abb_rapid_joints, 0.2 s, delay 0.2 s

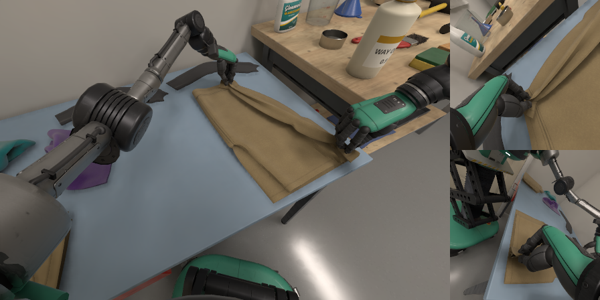R joints 63 50 -42 88 110 -99 -81, 478 -215 852, -6 13 -99, -41 90 14, 0, tips 14 35 124, 21 48 125, 4 51 126, -13 48 122, -28 49 110. L joints 81 10 -29 37 54 -71 -44, 739 144 835, 4 4 -100, -64 77 1, 0, tips 18 -43 124, 22 -56 127, 4 -48 126, -12 -47 122, -27 -48 110. Torso joints 173. Base. Head 12 42. Camera 172 17 1205, 56 15 -81, 20 -98 -4
T_ROB_R: MoveAbsJ [62.6,50.4,-42.2,87.6,110.5,-99.5,-81.2], vmax, fine, tool0;
T_ROB_R: g_MoveTo 0.0;
T_ROB_R: Set_thumb [13.7,34.8,124.5];
T_ROB_R: Set_index [21.4,47.8,124.8];
T_ROB_R: Set_middle [4.1,51.3,126.4];
T_ROB_R: Set_ring [-12.9,48.0,121.8];
T_ROB_R: Set_little [-27.6,49.0,109.7];
T_ROB_L: MoveAbsJ [80.6,10.4,-29.3,37.2,53.7,-71.1,-44.4], vmax, fine, tool0;
T_ROB_L: g_MoveTo 0.0;
T_ROB_L: Set_thumb [18.4,-43.3,124.0];
T_ROB_L: Set_index [22.1,-56.3,127.3];
T_ROB_L: Set_middle [3.9,-47.7,125.6];
T_ROB_L: Set_ring [-12.4,-47.3,121.9];
T_ROB_L: Set_little [-27.3,-48.4,109.6];
Set_torso [172.8];
Set_base [0.0,0.0,0.0];
Set_head [11.9,42.1];

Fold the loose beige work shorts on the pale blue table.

T_ROB_R: MoveAbsJ [62.9,50.5,-41.3,90.4,112.2,-99.5,-77.8], vmax, fine, tool0;
T_ROB_R: Set_thumb [21.5,80.2,98.4];
T_ROB_R: Set_index [17.6,24.0,111.9];
T_ROB_R: Set_middle [5.3,36.8,118.0];
T_ROB_R: Set_ring [-12.5,47.5,121.2];
T_ROB_R: Set_little [-27.8,49.8,109.7];
T_ROB_L: MoveAbsJ [78.7,12.6,-28.9,43.0,53.6,-73.2,-42.3], vmax, fine, tool0;
T_ROB_L: Set_thumb [21.3,-83.9,98.2];
T_ROB_L: Set_index [18.7,-26.2,112.7];
T_ROB_L: Set_middle [5.4,-34.4,117.4];
T_ROB_L: Set_ring [-12.4,-48.0,121.9];
T_ROB_L: Set_little [-27.1,-49.3,109.6];
Set_base [0.0,0.1,0.0];
Set_head [11.9,42.0];
